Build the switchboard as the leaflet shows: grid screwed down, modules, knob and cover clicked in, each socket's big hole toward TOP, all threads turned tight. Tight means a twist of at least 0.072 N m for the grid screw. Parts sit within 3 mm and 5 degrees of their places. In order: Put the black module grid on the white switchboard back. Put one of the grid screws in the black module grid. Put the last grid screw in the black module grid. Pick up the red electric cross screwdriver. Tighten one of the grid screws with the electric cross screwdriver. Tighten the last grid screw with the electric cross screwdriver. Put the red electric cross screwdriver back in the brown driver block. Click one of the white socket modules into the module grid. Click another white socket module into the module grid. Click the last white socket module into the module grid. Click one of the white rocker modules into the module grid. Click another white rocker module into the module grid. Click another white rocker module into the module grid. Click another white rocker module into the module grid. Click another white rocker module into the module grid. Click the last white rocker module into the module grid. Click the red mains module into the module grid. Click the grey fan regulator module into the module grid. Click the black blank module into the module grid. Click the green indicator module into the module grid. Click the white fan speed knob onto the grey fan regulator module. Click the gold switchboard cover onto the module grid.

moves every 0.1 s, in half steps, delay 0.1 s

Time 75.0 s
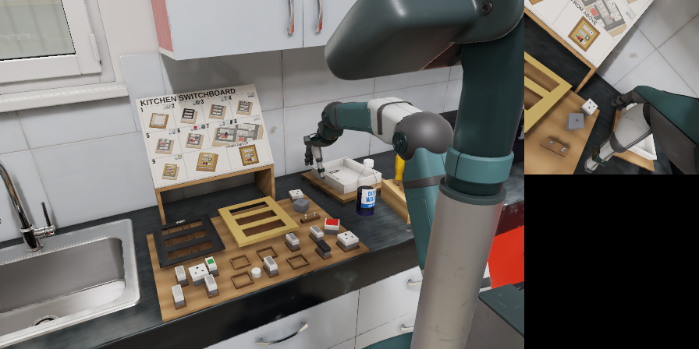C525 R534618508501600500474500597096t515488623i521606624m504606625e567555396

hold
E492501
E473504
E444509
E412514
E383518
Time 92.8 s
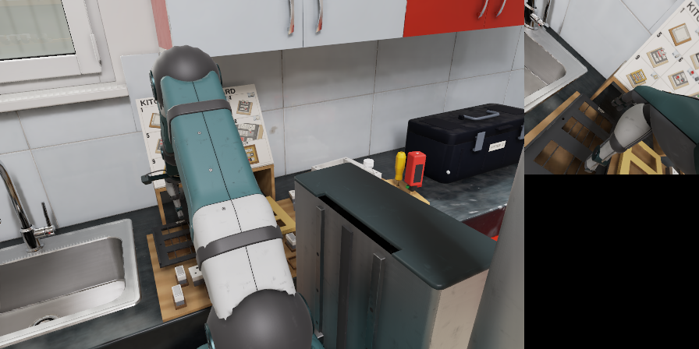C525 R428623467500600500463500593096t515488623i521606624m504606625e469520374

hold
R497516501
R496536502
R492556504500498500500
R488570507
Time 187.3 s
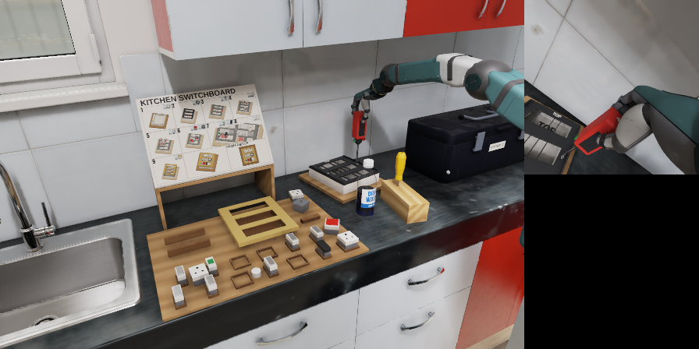C525 R588598581494598518468481593037t514521624i520573625m503572625e633544463

hold
hold
hold
hold
hold
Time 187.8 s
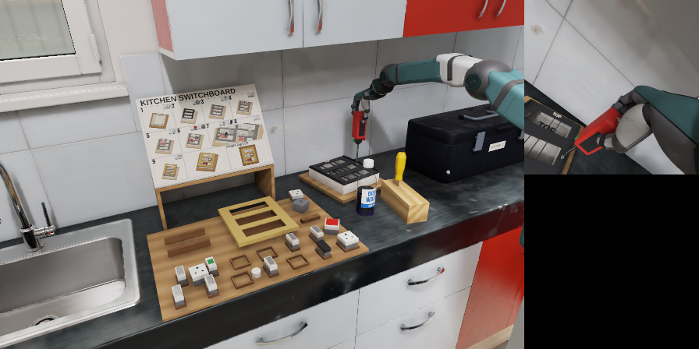C525 R588598581494598518468481593037t514521624i520573625m503572625e633544463

hold
hold
hold
hold
hold
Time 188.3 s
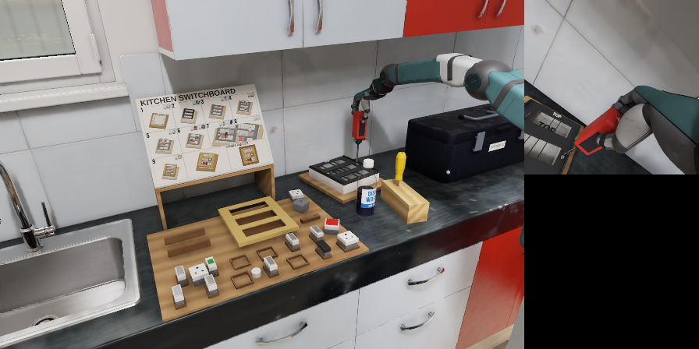C525 R588598581494598518468481593037t514521624i520573625m503572625e633544463

hold
hold
hold
hold
hold
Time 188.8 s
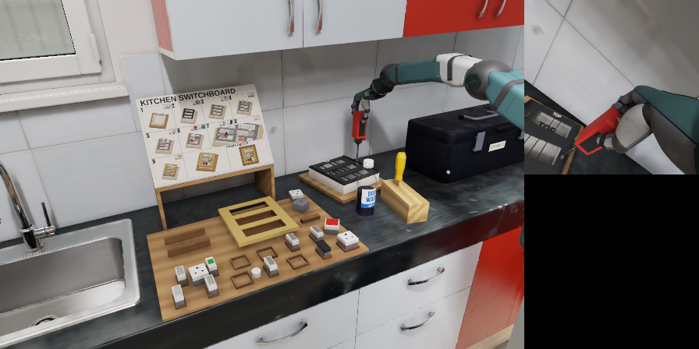C525 R588598581494598518468481593037t514521624i520573625m503572625e633544463

hold
Rt502530491
hold
hold
hold
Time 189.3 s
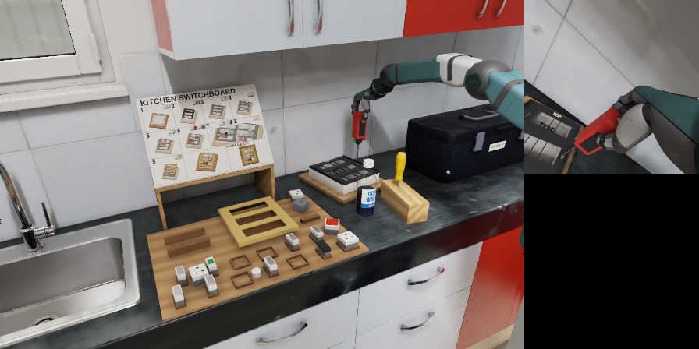C525 R588598581494598518468481593037t514521624i520573625m503572625e633544463

hold
hold
hold
hold
hold
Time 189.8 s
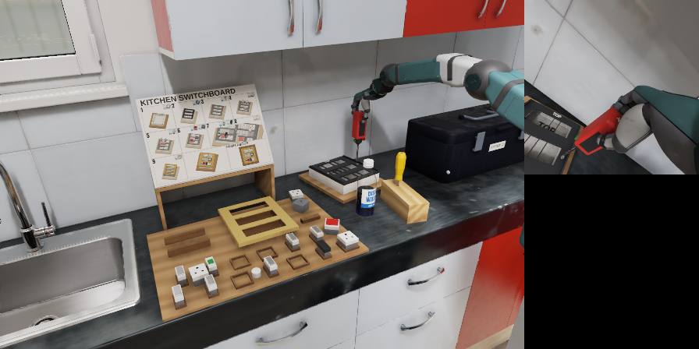C525 R588598581494598518468481593037t514521624i520573625m503572625e633544463

hold
hold
hold
hold
hold
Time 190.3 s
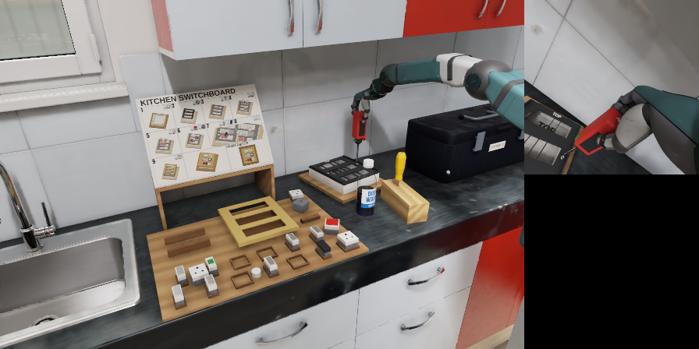C525 R588598581494598518468481593037t514521624i520573625m503572625e633544463

hold
hold
hold
hold
hold
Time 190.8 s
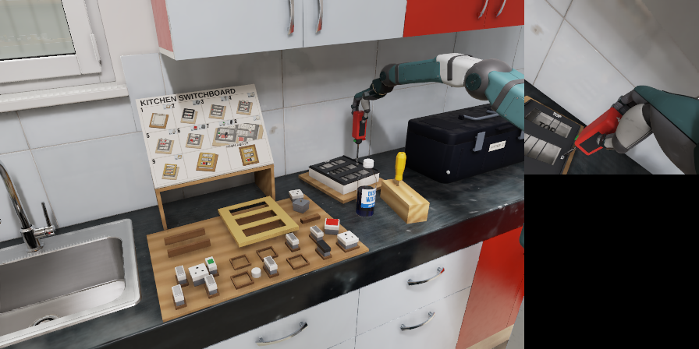C525 R588598581494598518468481593037t514521624i520573625m503572625e633544463

hold
hold
hold
hold
hold
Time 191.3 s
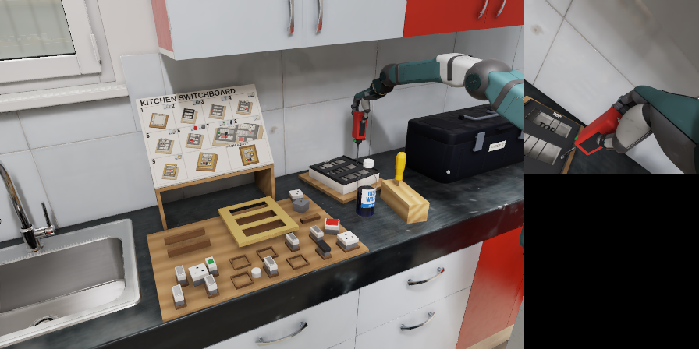C525 R588598581494598518468481593037t514521624i520573625m503572625e633544463

hold
hold
hold
hold
hold
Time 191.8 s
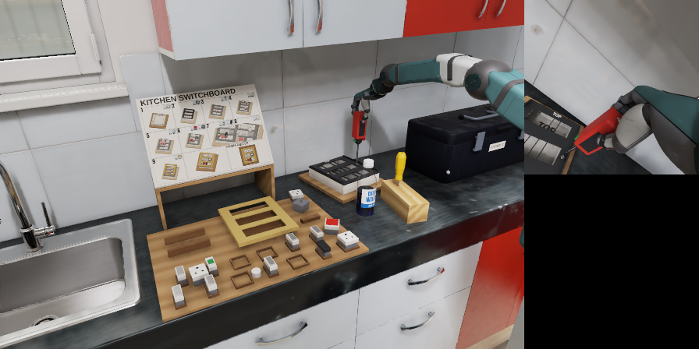C525 R588598581494598518468481593037t514521624i520573625m503572625e633544463

hold
hold
hold
hold
hold
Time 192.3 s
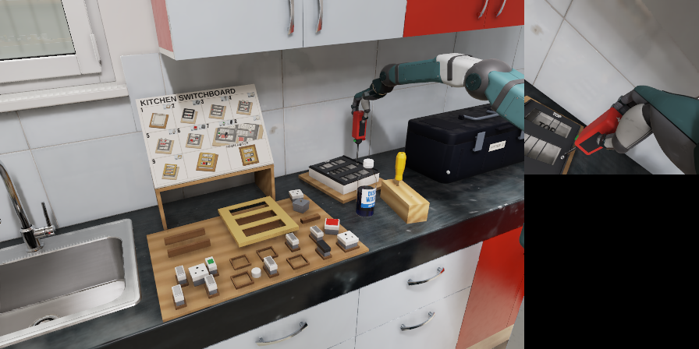C525 R588598581494598518468481593037t514521624i520573625m503572625e633544463

hold
hold
hold
hold
hold
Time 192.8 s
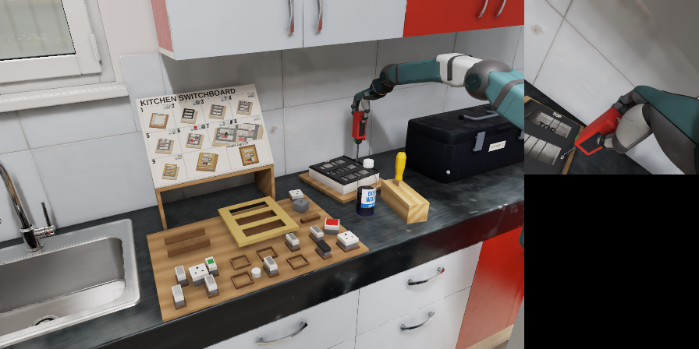C525 R588598581494598518468481593037t514521624i520573625m503572625e633544463

hold
hold
hold
hold
hold
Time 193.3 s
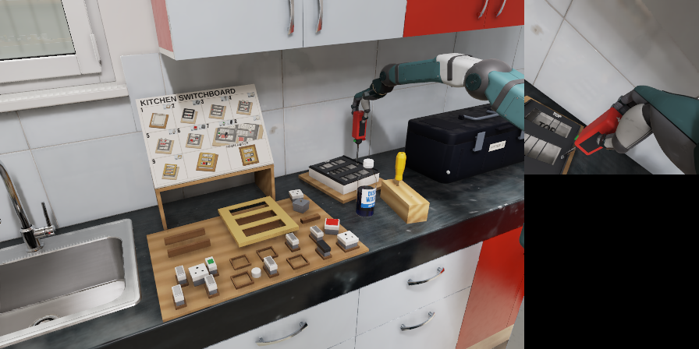C525 R588598581494598518468481593037t514521624i520573625m503572625e633544463

hold
hold
hold
hold
hold
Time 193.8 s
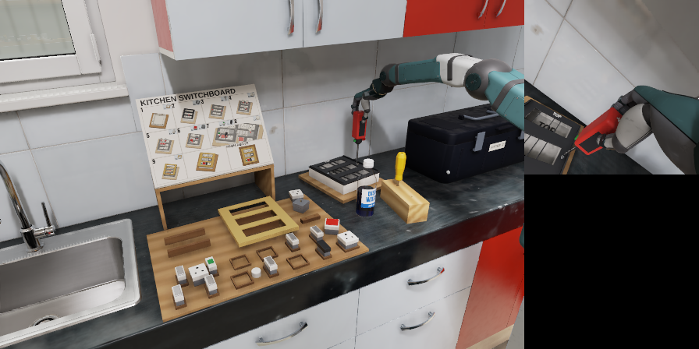C525 R588598581494598518468481593037t514521624i520573625m503572625e633544463

hold
hold
hold
hold
hold
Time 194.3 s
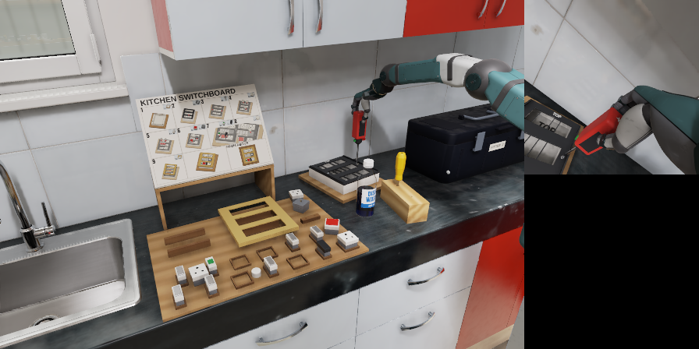C525 R588598581494598518468481593037t514521624i520573625m503572625e633544463

hold
hold
hold
hold
hold
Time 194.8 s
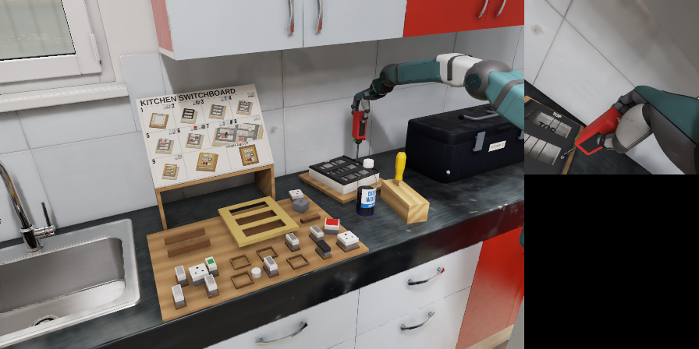C525 R588598581494598518468481593037t514521624i520573625m503572625e633544463

hold
hold
hold
hold
hold
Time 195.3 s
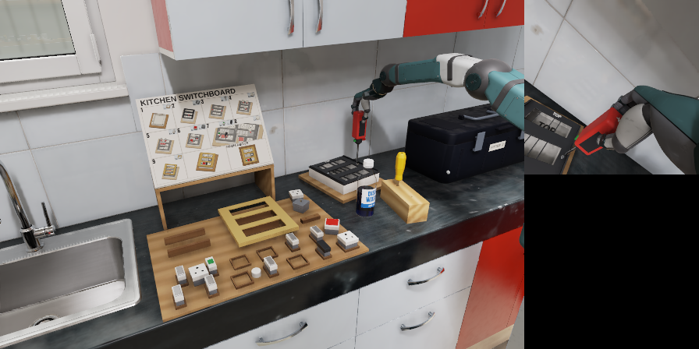C525 R588598581494598518468481593037t514521624i520573625m503572625e633544463

hold
hold
hold
hold
hold
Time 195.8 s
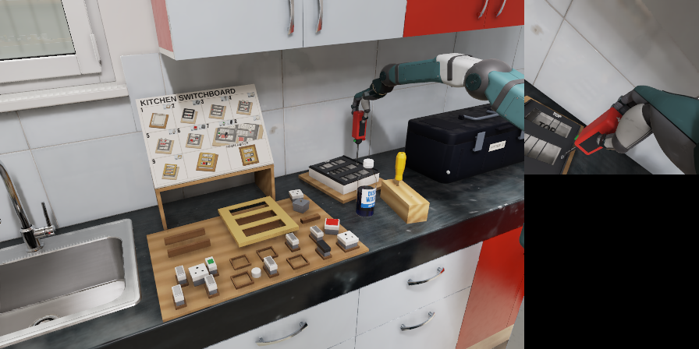C525 R588598581494598518468481593037t514521624i520573625m503572625e633544463

R501504498
R502500497
R502500497t504530491
R502502497
R501500498
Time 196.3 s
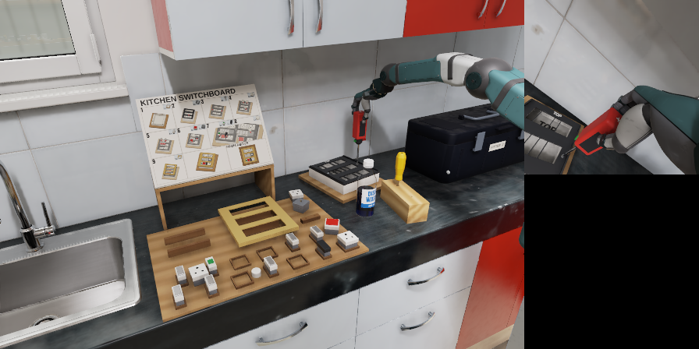C525 R588598580495598517467482593037t514521624i520572625m503572625e633543463

R501504498
hold
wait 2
R500506500
hold
hold
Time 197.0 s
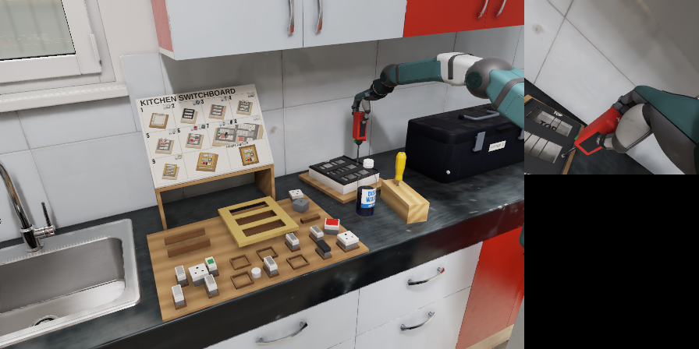C525 R588598580494598517468482593037t514521624i520573625m503572625e633543462

hold
hold
hold
hold
R500508500
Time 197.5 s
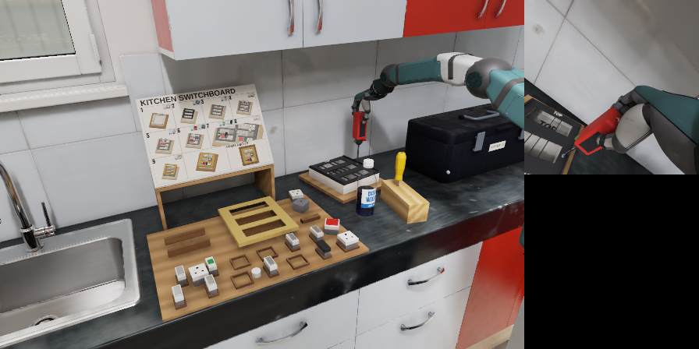C525 R588598580494598517467482593037t514521624i520573625m503572625e633543462

hold
hold
hold
hold
hold
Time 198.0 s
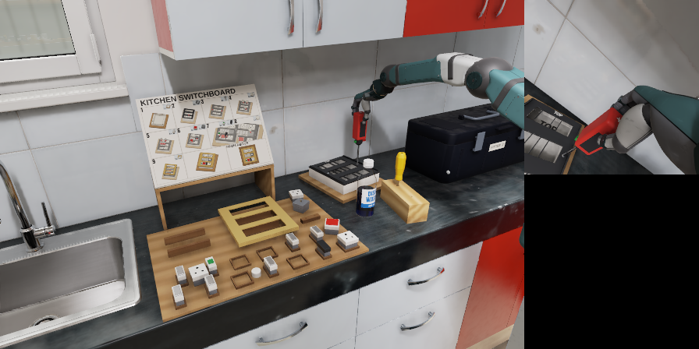C525 R588598580495598517467482593037t513521624i520572625m504573625e633543462

hold
hold
hold
R504506501t509529492m500488496
hold
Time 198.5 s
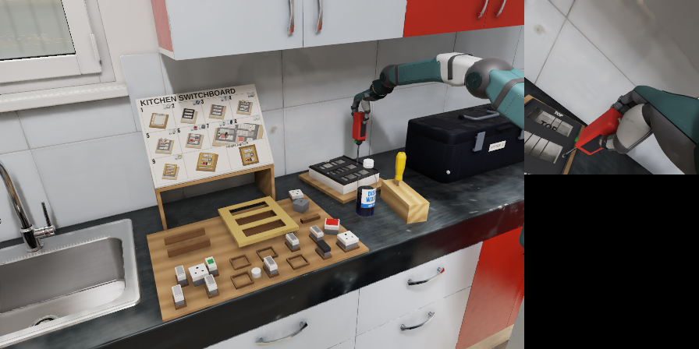C525 R588598580495598518467482593037t509521624i520572625m504574625e633543462

hold
Rt511529491
hold
Rt512530491
hold
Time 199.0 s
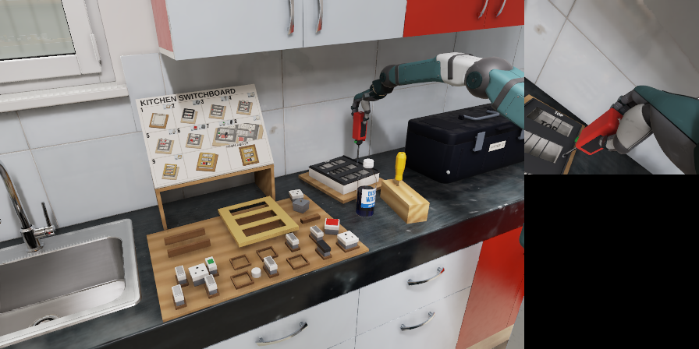C525 R588598580495598518467482593037t509521624i520571625m504573625e633543462

Rt513531491
hold
Rt514531491
hold
hold
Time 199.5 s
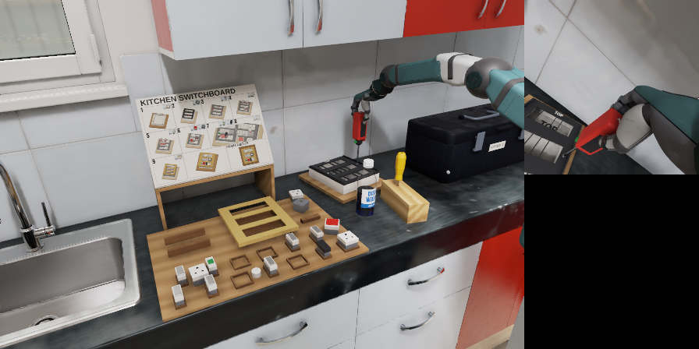C525 R588598580495598518467482592037t510521624i520571625m504573625e632542462

hold
Rt514531490
hold
hold
Rt515532490
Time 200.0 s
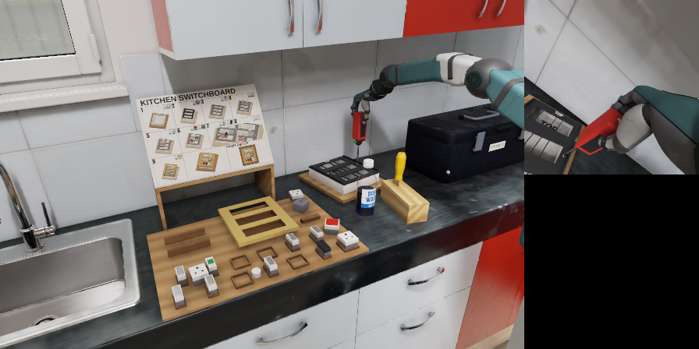C525 R588598580495598518467482592037t511521624i521571625m504573625e632543462

hold
hold
hold
Rt516531490
hold
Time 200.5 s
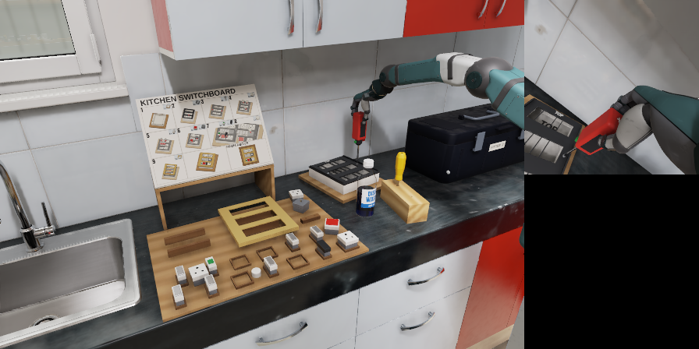C525 R588598580495598518466482592037t511521624i521571625m504573625e632543462

hold
hold
hold
Rt517531490i499483495m499488496
hold
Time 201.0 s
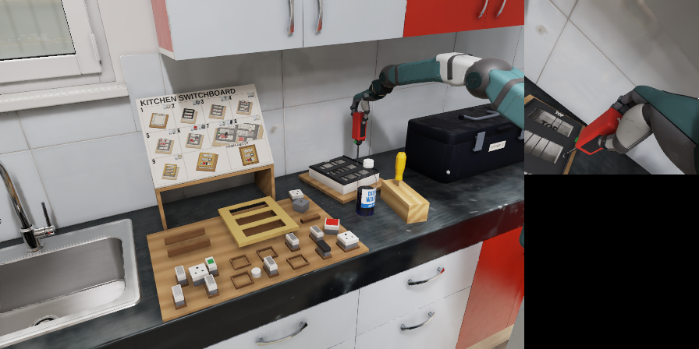C525 R587598580495598518466482592037t511521624i521571625m504573625e632543462

hold
Rt519532490
hold
R509502504
R509500504
R504500501501500498500
R497500498503494495500
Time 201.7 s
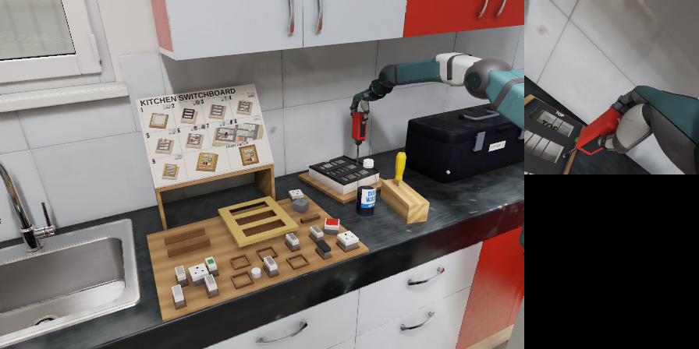C525 R587598580495598517466482592037t511520624i521571625m503573625e632543462

R492500495503492492500
R490500493503492492500
R493498496504492493500
R496496495503494495500
R496496495503494495500
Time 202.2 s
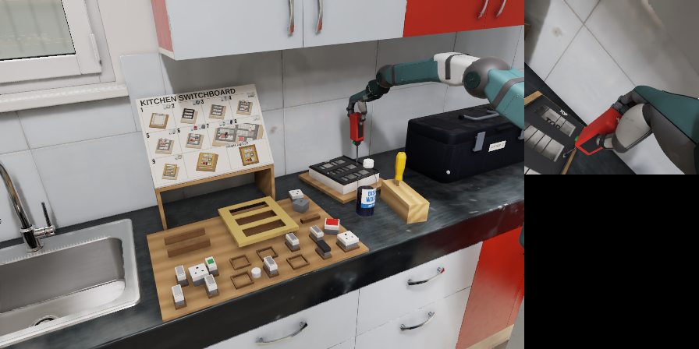C525 R584599578501598520456482588037t515520624i521571625m503572625e631542461

R494496494503494495500i499482495m500491497
R493496496505494496500
R493496496505494496500
R495496497
Rt513532490i500483496
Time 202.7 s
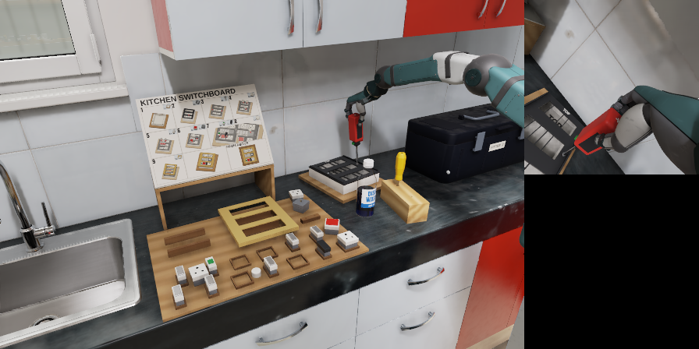C525 R582599576505597523449482584037t517519625i520571625m503571624e630540460

hold
hold
R498496499503498499500t512531491m500493498
R493496496504496498500t512530491i499484496
R493496493505494496500t511530491
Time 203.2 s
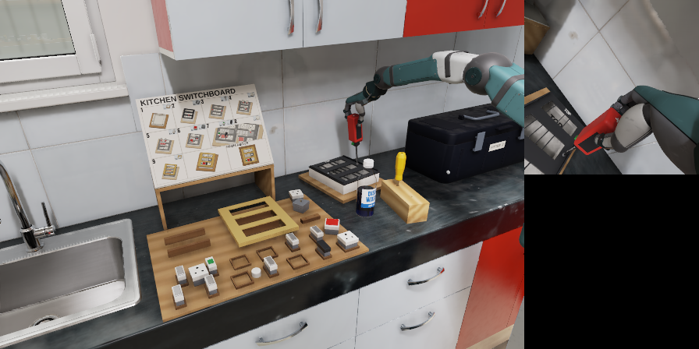C525 R581599576506597524446482583037t517519625i521571625m503571624e630540460

R493496493503494495500t511529491i499485496
R495496497t510529491
R500496500502500501500
R501494503
Rt508529492m501494498
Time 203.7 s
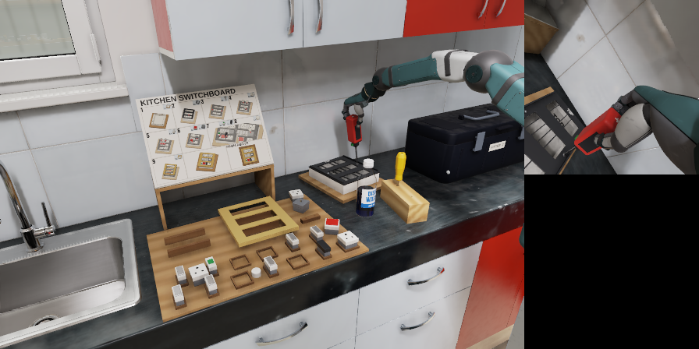C525 R580599574507596526443483580037t518519625i520571625m503570624e629538459

hold
R502494501
R499496497503498499500
R497496493505494496500
R494498491505494496500t507529492
R494498491505494496500
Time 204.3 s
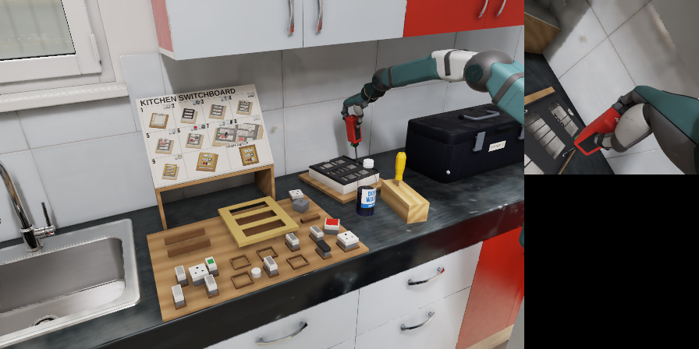C525 R579600573508596528440482578037t518519625i520571625m503571624e629537458

hold
Rt505528492
hold
Rt504529492
R501496498500500500500t504531491i500483495m500493498
R499496494504496498500
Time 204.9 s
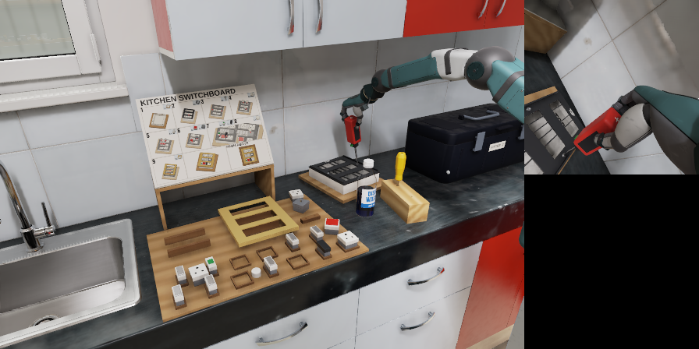C525 R579600572509595530438482576037t518519625i520571625m503571624e629536457

R495498489505494496500
R494498487505494496500t503530491m501493498
R493498486505494496500
Rt501529491
R496498492501498498500
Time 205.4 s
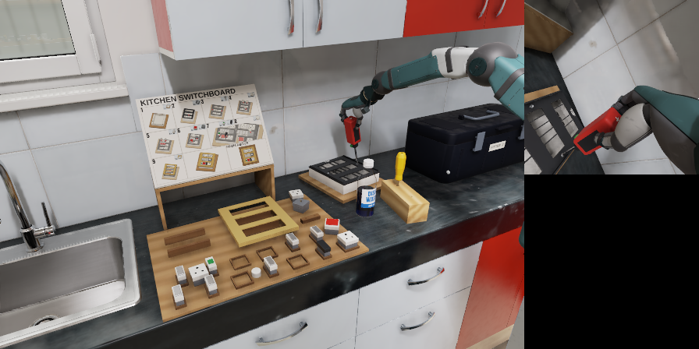C525 R578600571511593534433482572037t519521625i519573625m503571625e629534456

hold
Rt500530491i501480495m501492497
R496496495
R500494500499502502500
R503490507495506504500t498530491
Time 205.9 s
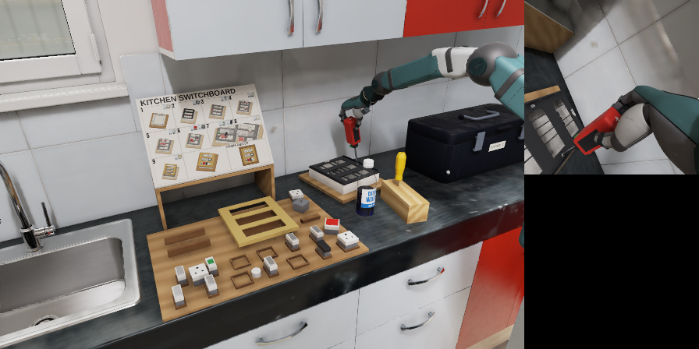C525 R578600571511593534433482572036t520521625i520573625m504571625e629533456

R503488509494508506500
R504486508497508505500
R504488505498506503500t498529491i500481495
R504492505498504503500
hold
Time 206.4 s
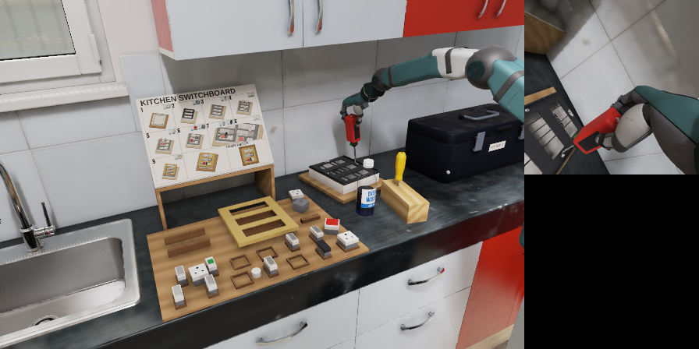C525 R579599572509595530438482577037t516521624i521573625m504572625e629536457

hold
hold
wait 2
R503498499t503529491m500489497
hold
hold
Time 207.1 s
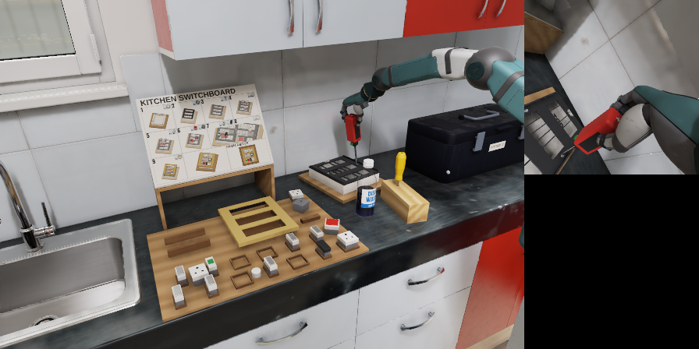C525 R579599573509595529439482577037t514521624i522573625m504573625e629536457

hold
R502478494
R504462483499500502500
R507464452498502503500
R509482420497502505500
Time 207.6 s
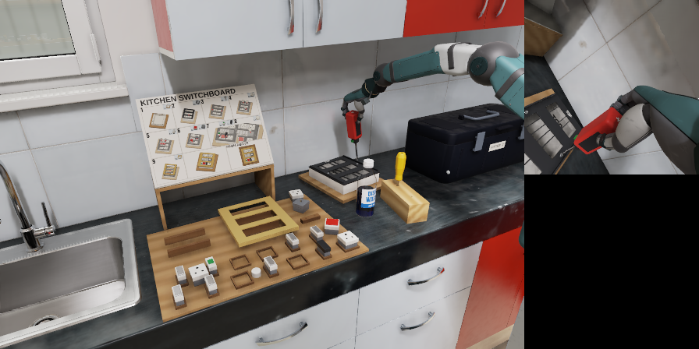C525 R579594571508595529439482577037t515521624i522573625m504573625e629533456

R512490398496502507500
R512490391496502507500t503528492i499482495m500490497
R512490391494502506500
R514492392493502507500
R516492391493504507500
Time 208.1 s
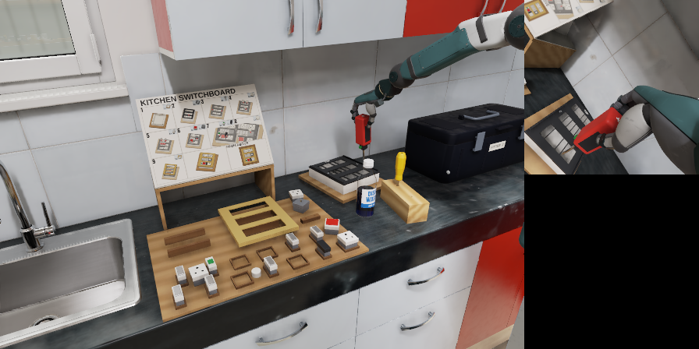C525 R582592544503597526442481579037t515521624i521572625m504573625e635512438

R524492391493504507500
R535492396491506506500
R548494402491508506500
R564496413494512506500
R578496425494516506500
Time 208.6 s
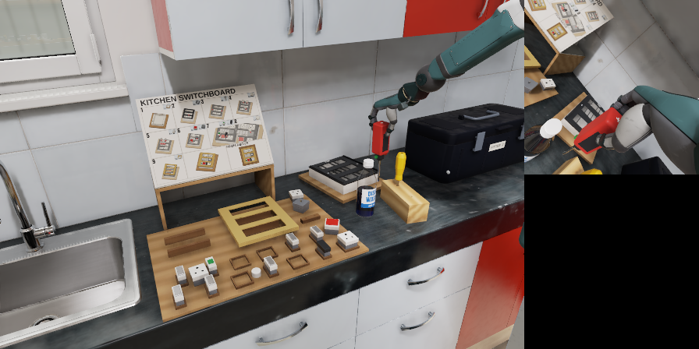C525 R591591517498598521448481583037t515521625i521572625m504572625e643499418

R587496440494520506500
R588498453494520506500
R574498467495518504500
R555498479496512502500
R530498491498506499500
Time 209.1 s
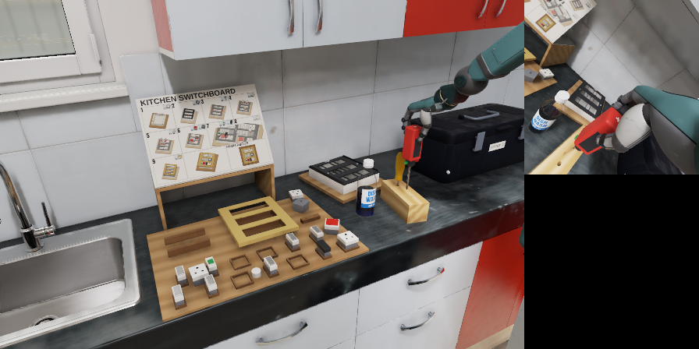C525 R611590503495598518463481591037t515521625i521572625m504572625e653494402

R513498499498502499500
hold
hold
hold
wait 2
R502516504500502500500
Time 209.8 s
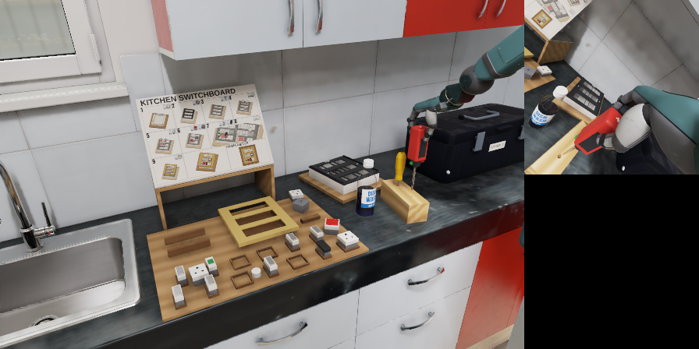C525 R614590502496598517465483592037t515521625i521572625m504572625e654493400

R503534507
R502538504497502501500
R502528501
R501514498500500500500
hold
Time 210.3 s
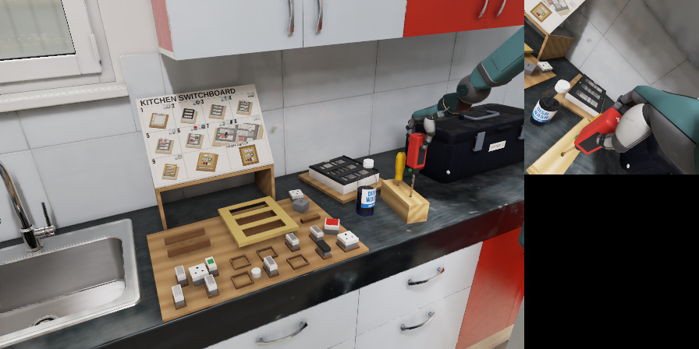C525 R614597503496599516466484592037t515521625i521572625m504572625e652494405

hold
hold
hold
R500510500
R500522500
R500530500
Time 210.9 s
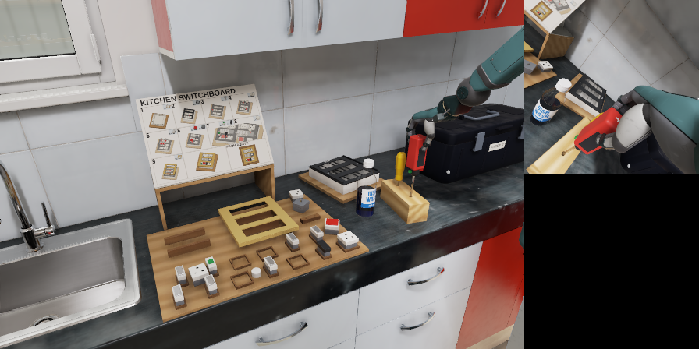C525 R614599503496599516466483592037t515521625i521572625m504572625e652495406

R501538498t502530491i499481495m501490497
R501538498t505534488i499478494m501488496
Rt505538486i499476493m501487496
hold
R502494497t504537486
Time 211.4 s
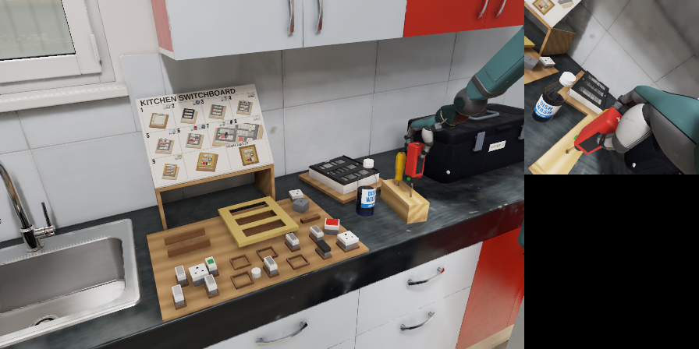C525 R614605504496599516465484592037t514521624i521573625m504573625e651496410

Rt504536487i499477493m500488496
Rt504534488i499478494m500489497
Rt503532490i500480495
R500498500t503530490i500481495m500490497
R499498502t503529491i500482495
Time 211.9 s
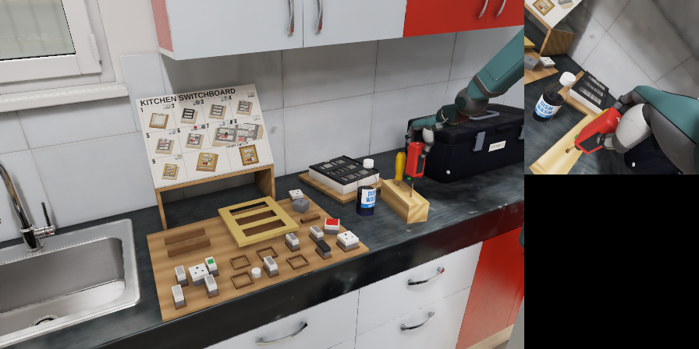C525 R614604503496599516466483592037t514521624i521573625m504573625e651496410

Rt502527492i499483496m500491497
Rt502526492
hold
R500504500
R500514500t503529491i500482495
